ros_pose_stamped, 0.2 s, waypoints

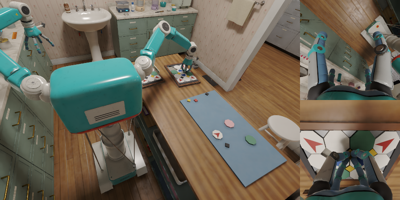R 204 -735 39, -1 0 -100, -66 76 1, 8, tips 0 -9 123, 12 0 123, 0 13 124, -12 0 123. L 499 282 274, 0 0 -100, 0 -100 0, 126, tips 0 73 123, 73 0 123, 0 -73 123, -73 0 123. Base. Camera -598 10 768, 60 -32 -74, -41 -91 6
right_pose: {position: {x: 0.2045, y: -0.7351, z: 0.0387}, orientation: {x: 0.350, y: -0.937, z: -0.004, w: 0.004}}
right_gripper: {position: 0.0085}
right_thumb: {thumb_x: 0.0000, thumb_y: -0.0092, thumb_z: 0.1230}
right_index: {index_x: 0.0121, index_y: 0.0000, index_z: 0.1233}
right_middle: {middle_x: 0.0000, middle_y: 0.0127, middle_z: 0.1237}
right_ring: {ring_x: -0.0120, ring_y: 0.0000, ring_z: 0.1234}
left_pose: {position: {x: 0.4985, y: 0.2825, z: 0.2735}, orientation: {x: 1.000, y: 0.000, z: -0.001, w: 0.000}}
left_gripper: {position: 0.1261}
left_thumb: {thumb_x: 0.0000, thumb_y: 0.0727, thumb_z: 0.1231}
left_index: {index_x: 0.0728, index_y: 0.0000, index_z: 0.1231}
left_middle: {middle_x: 0.0000, middle_y: -0.0728, middle_z: 0.1231}
left_ring: {ring_x: -0.0728, ring_y: 0.0000, ring_z: 0.1231}
base: {forward: 0.0000, left: 0.0000, turn_left: 0.000}

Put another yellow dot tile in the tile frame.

right_pose: {position: {x: 0.2054, y: -0.7351, z: 0.0350}, orientation: {x: 0.350, y: -0.937, z: -0.004, w: 0.004}}
right_gripper: {position: 0.0000}
right_thumb: {thumb_x: 0.0000, thumb_y: 0.0078, thumb_z: 0.1115}
right_index: {index_x: -0.0137, index_y: 0.0000, index_z: 0.1051}
right_middle: {middle_x: 0.0000, middle_y: -0.0142, middle_z: 0.1046}
right_ring: {ring_x: 0.0139, ring_y: 0.0000, ring_z: 0.1053}
left_pose: {position: {x: 0.4985, y: 0.2824, z: 0.2736}, orientation: {x: 1.000, y: 0.000, z: 0.000, w: 0.000}}
base: {forward: 0.0002, left: 0.0000, turn_left: 0.000}
